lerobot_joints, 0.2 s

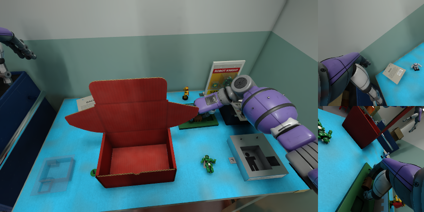R joints 57 36 -28 64 87 -74 -99, 548 -238 30, 27 10 -96, -3 99 10, 45, tips 15 15 124, 24 74 126, 7 74 126, -10 43 55. L joints 71 38 -8 99 43 -102 9, 563 316 320, 5 0 -100, -99 9 -5, 96, tips 15 12 123, 21 -106 124, 4 -106 125, -13 -107 122. Torso joints 469. Base. Head -8 47. Camera 147 -11 557, 68 -10 -73, -14 -99 0
{"right_j1.pos": 57.2, "right_j2.pos": 35.8, "right_j3.pos": -27.8, "right_j4.pos": 63.6, "right_j5.pos": 87.3, "right_j6.pos": -74.4, "right_j7.pos": -98.9, "right_grip.pos": 47, "right_thumb_x.pos": 15.4, "right_thumb_y.pos": 14.6, "right_thumb_z.pos": 124.5, "right_index_x.pos": 24.5, "right_index_y.pos": 74.3, "right_index_z.pos": 126.0, "right_middle_x.pos": 6.7, "right_middle_y.pos": 74.3, "right_middle_z.pos": 125.6, "right_ring_x.pos": -9.9, "right_ring_y.pos": 43.2, "right_ring_z.pos": 55.3, "left_j1.pos": 71.0, "left_j2.pos": 38.3, "left_j3.pos": -7.8, "left_j4.pos": 99.5, "left_j5.pos": 43.2, "left_j6.pos": -101.7, "left_j7.pos": 9.0, "left_grip.pos": 100, "left_thumb_x.pos": 15.0, "left_thumb_y.pos": 12.0, "left_thumb_z.pos": 123.1, "left_index_x.pos": 21.1, "left_index_y.pos": -105.7, "left_index_z.pos": 124.2, "left_middle_x.pos": 4.0, "left_middle_y.pos": -106.2, "left_middle_z.pos": 125.3, "left_ring_x.pos": -12.5, "left_ring_y.pos": -106.9, "left_ring_z.pos": 121.5, "t1.pos": 468.6, "forward.pos": 0.0, "left.pos": 0.0, "turn_left.pos": 0.0, "pan.pos": -8.0, "tilt.pos": 46.9}

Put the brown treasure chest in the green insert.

{"right_j1.pos": 57.2, "right_j2.pos": 37.1, "right_j3.pos": -27.3, "right_j4.pos": 68.0, "right_j5.pos": 86.9, "right_j6.pos": -74.8, "right_j7.pos": -94.3, "right_grip.pos": 49, "right_thumb_x.pos": 17.0, "right_thumb_y.pos": 12.1, "right_thumb_z.pos": 124.8, "right_index_x.pos": 24.5, "right_index_y.pos": 74.4, "right_index_z.pos": 126.0, "right_middle_x.pos": 6.6, "right_middle_y.pos": 74.4, "right_middle_z.pos": 125.5, "right_ring_x.pos": -9.9, "right_ring_y.pos": 43.2, "right_ring_z.pos": 55.2, "left_j1.pos": 71.0, "left_j2.pos": 38.4, "left_j3.pos": -7.8, "left_j4.pos": 99.6, "left_j5.pos": 43.2, "left_j6.pos": -101.7, "left_j7.pos": 9.0, "left_grip.pos": 100, "left_thumb_x.pos": 15.0, "left_thumb_y.pos": 12.0, "left_thumb_z.pos": 123.1, "left_index_x.pos": 21.1, "left_index_y.pos": -105.7, "left_index_z.pos": 124.2, "left_middle_x.pos": 4.0, "left_middle_y.pos": -106.2, "left_middle_z.pos": 125.3, "left_ring_x.pos": -12.6, "left_ring_y.pos": -106.9, "left_ring_z.pos": 121.5, "t1.pos": 468.5, "forward.pos": 0.0, "left.pos": 0.0, "turn_left.pos": 0.0, "pan.pos": -8.0, "tilt.pos": 46.9}
